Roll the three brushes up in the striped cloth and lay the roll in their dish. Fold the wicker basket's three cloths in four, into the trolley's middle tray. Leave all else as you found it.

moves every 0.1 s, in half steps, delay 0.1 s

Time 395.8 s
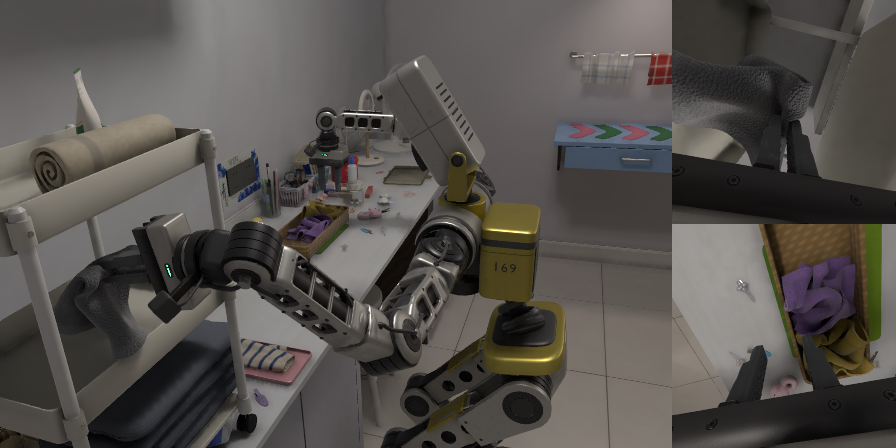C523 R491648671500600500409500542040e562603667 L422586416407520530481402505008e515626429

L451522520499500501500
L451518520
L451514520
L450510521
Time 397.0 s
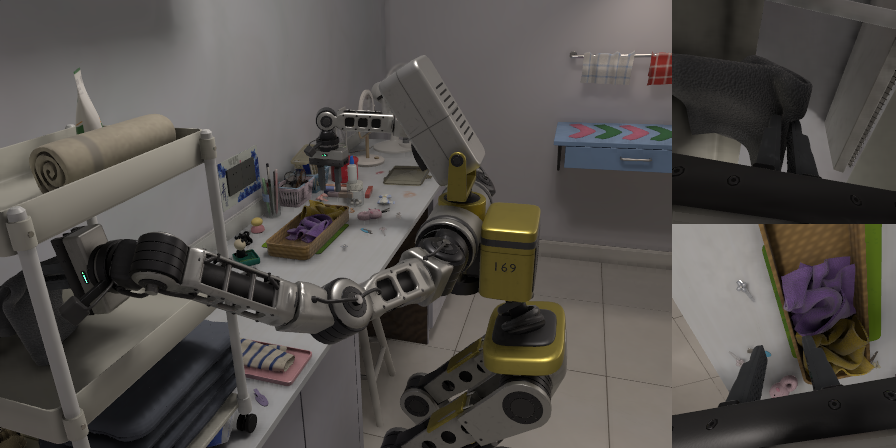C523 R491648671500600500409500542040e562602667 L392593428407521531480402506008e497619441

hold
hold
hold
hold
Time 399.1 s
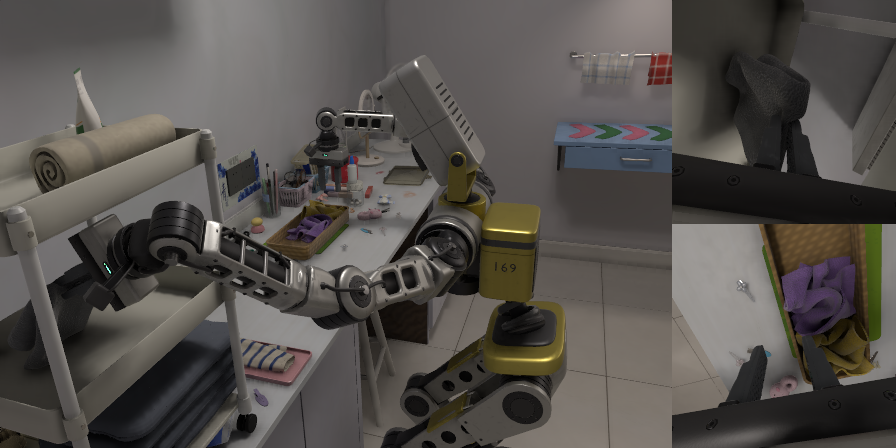C523 R491648671500600500409500542040e562602667 L405596423416547528456412515008e498614441

L522522491493500482500
L521524492491500480500
L518526493492500479500
L517526494494500480500
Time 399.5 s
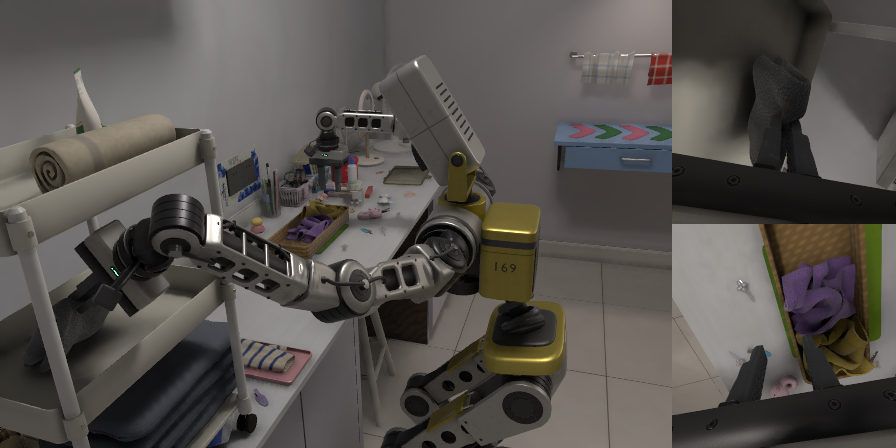C523 R491648671500600500409500542040e562602667 L410601421424560525443420519008e498611442

L517530494494500480500
L517532494494500480500
L513530495494500483500
L513532495494500486500
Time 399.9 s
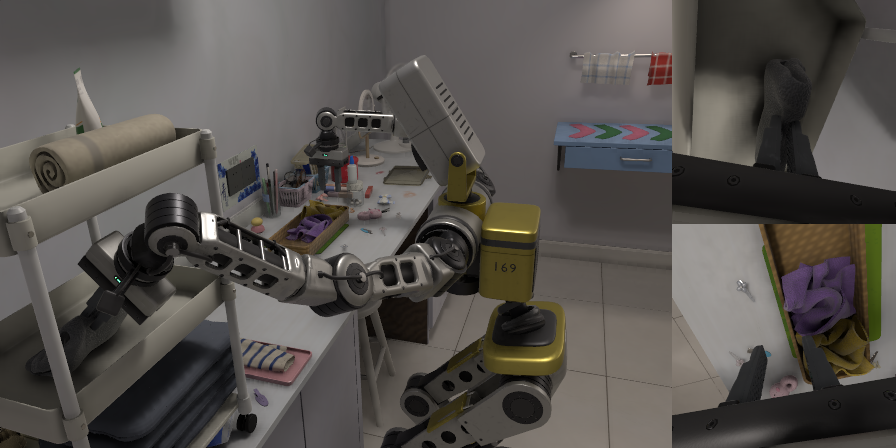C523 R491648671500600500409500542040e562602667 L414607420433571522432430522008e498609443

L513534495495500485500
L511534494497500486500
L507528498497500489500
L507522498497500492500
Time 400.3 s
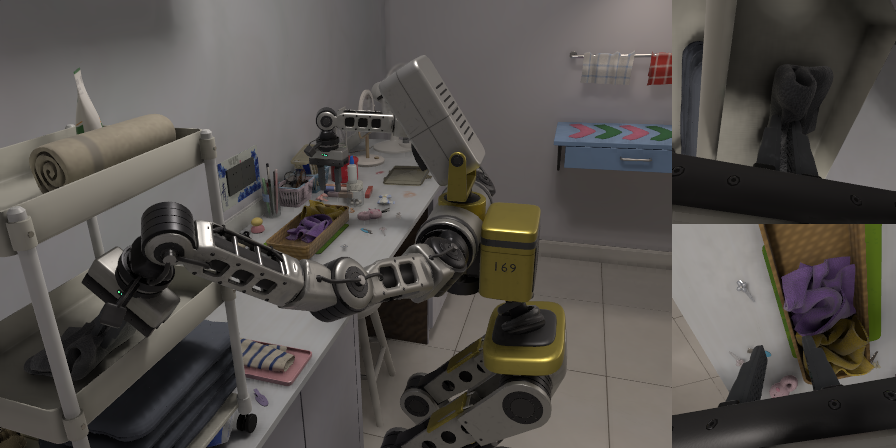C523 R491648671500600500409500542040e562602667 L416614419441578519426438524008e497611443

L504512498
L501504499500500500500
hold
hold
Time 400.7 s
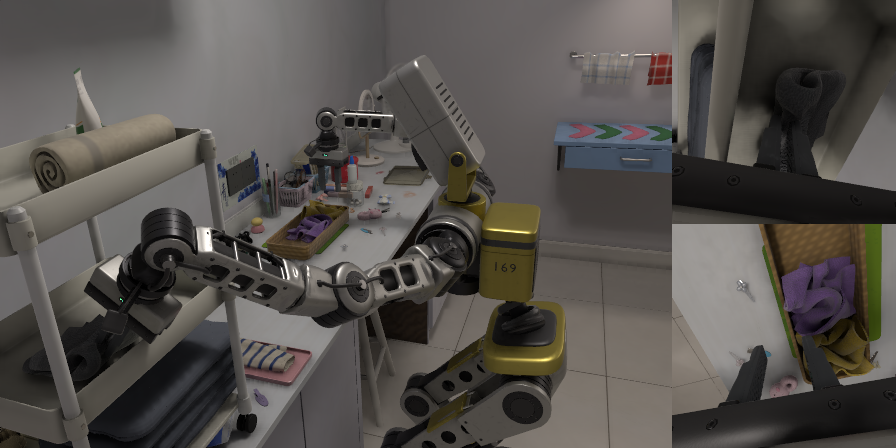C523 R491648671500600500409500542040e562602667 L417616418442580519424439525008e498613442

hold
L504496498498500496500
L510492496498500493500
L513492495497500492500
L513494495496500493500
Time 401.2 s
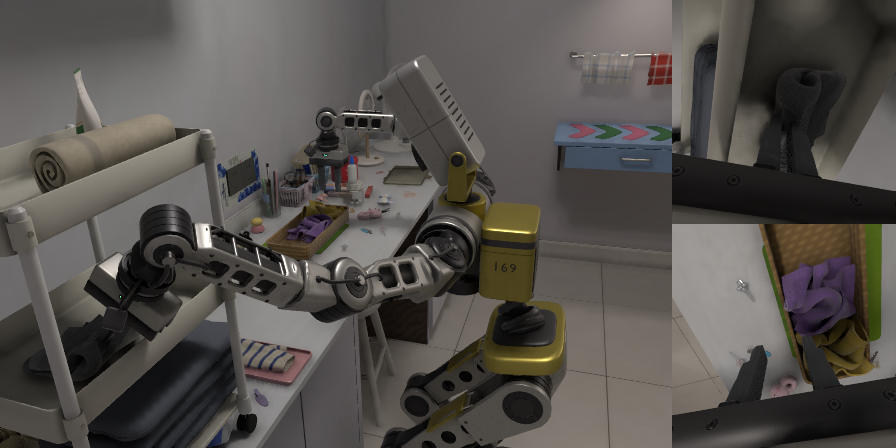C523 R491648671500600500409500542040e562602667 L418615418444581519423441525008e497611443

L513496495496500493500
L514498497497500492500
L513498495498500493500
L511498497498500493500
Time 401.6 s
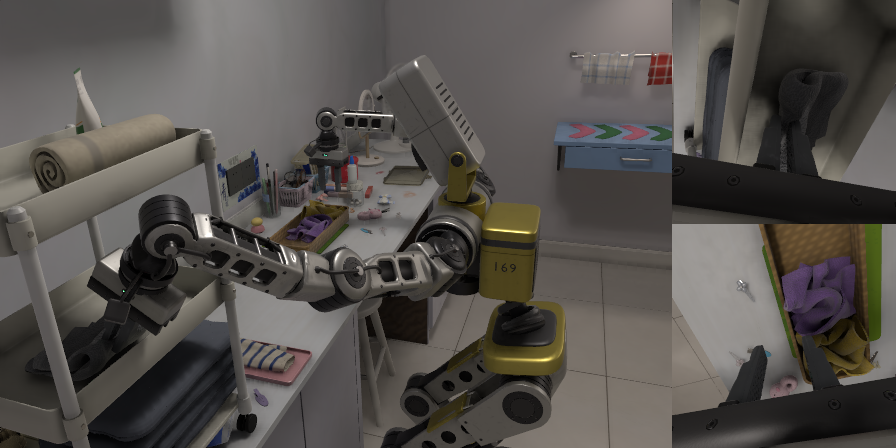C523 R491648671500600500409500542040e562602667 L420614417449584517420446526008e497607445

L507500498
hold
hold
L499500499500500500510
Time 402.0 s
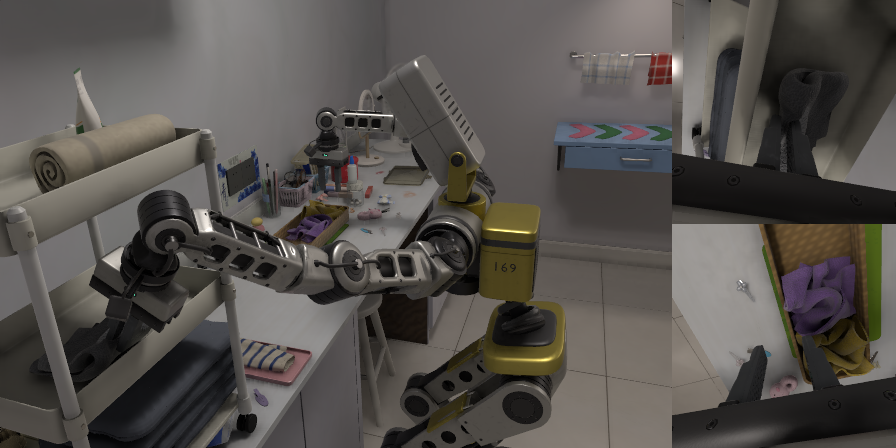C523 R491648671500600500409500542040e562602667 L422614417451586516419448527008e496605446

L497500497500500503513
L494498500
L493498502502500504508
L492494506503500506500
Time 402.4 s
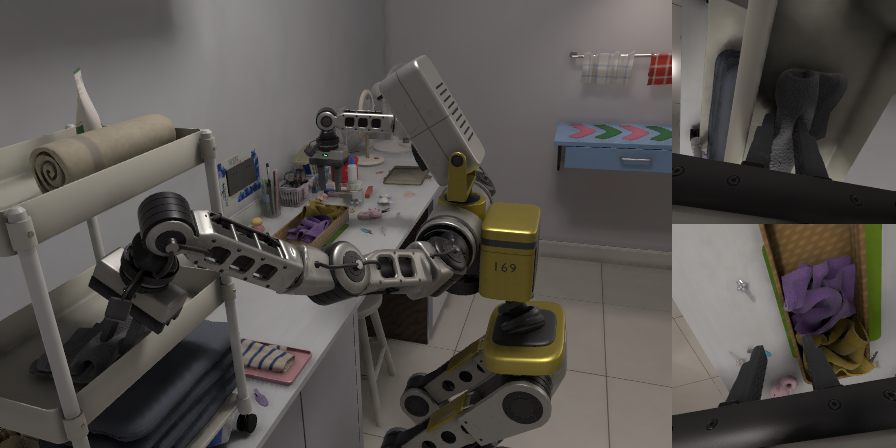C523 R491648671500600500409500542040e562602667 L421614416450585516419447527021e496605446

L494492503502500507500
L496484502503500511500
L500478500506500514503
L504470498506500517500
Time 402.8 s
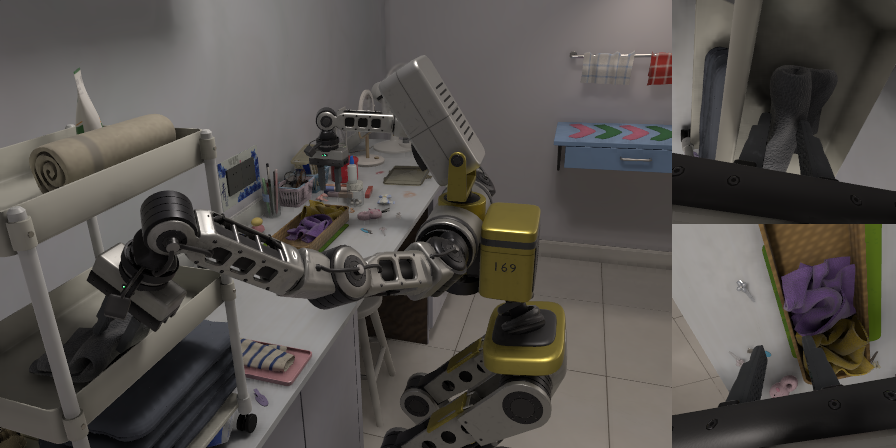C523 R491648671500600500409500542040e562602667 L420612417445582518423442526029e497607444

L508462497506500520500e522512477
L514462494508500521500
L521464492508500524500
L529466489508500521500
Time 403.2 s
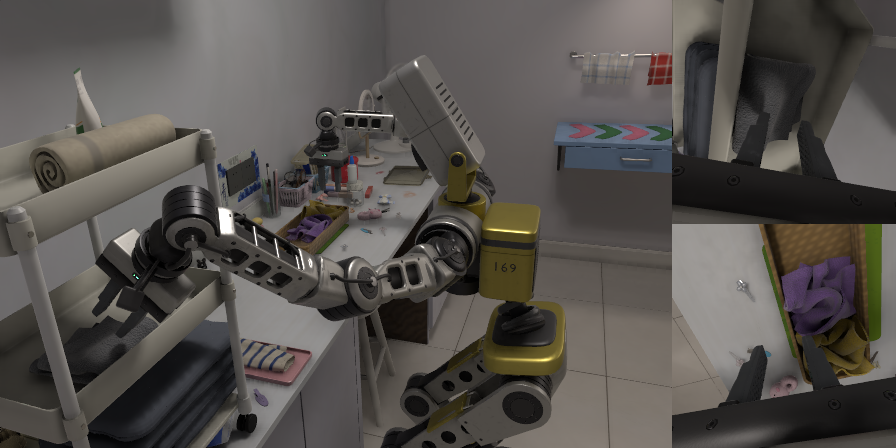C523 R491648671500600500409500542040e562602667 L422604416434572521432430523032e502610440

L536470488507500518500
L535476489505502515500
L531486491504500510500
L517492497502500504500
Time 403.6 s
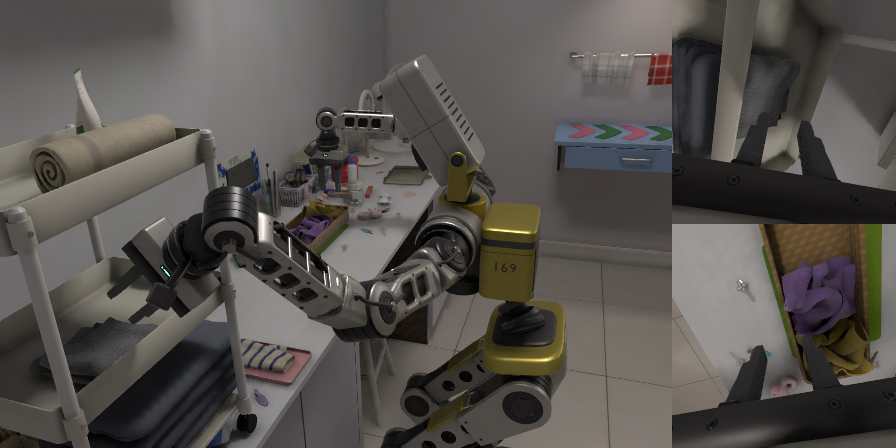C523 R491648671500600500409500542040e562602667 L429598414424560525443420519032e507617434

hold
hold
hold
L493504507501500499500
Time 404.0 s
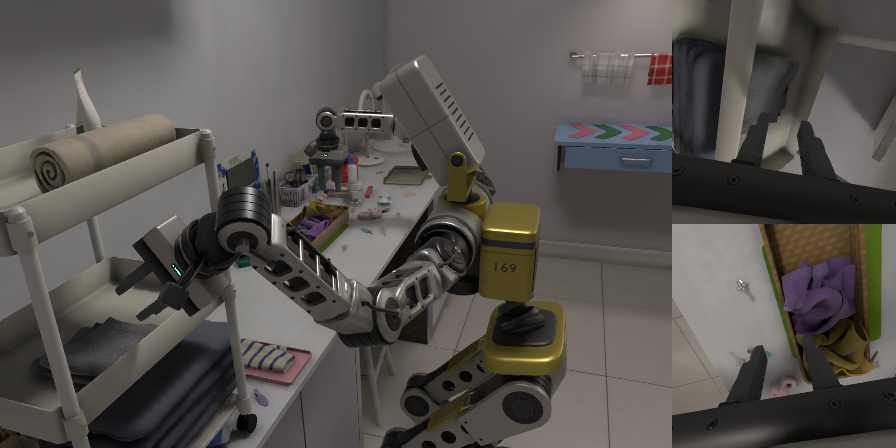C523 R491648671500600500409500542040e562602667 L431597413423559525444419519032e509618433

L485508519501500496500
L477514527498500493500
L472518532497502492500
L474520530497500489500
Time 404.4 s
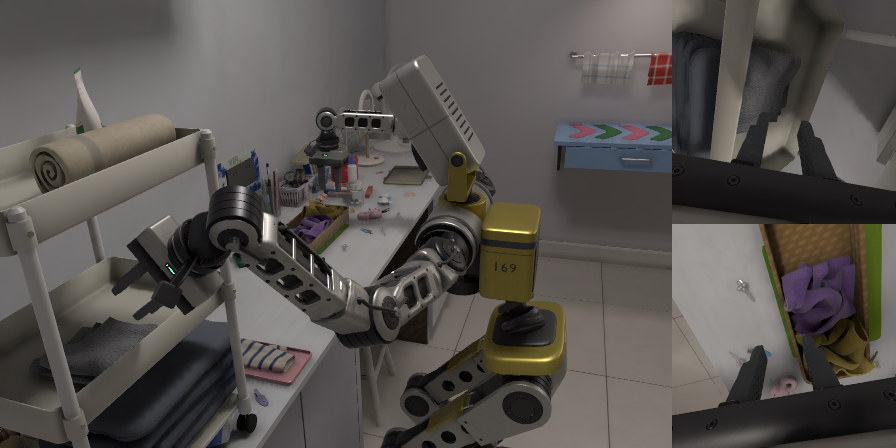C523 R491648671500600500409500542040e562602667 L428598417425561525442421519032e508618434

L474520527497500489500
L475522526496500490500
L478526523496500490500
L479526519497500489500
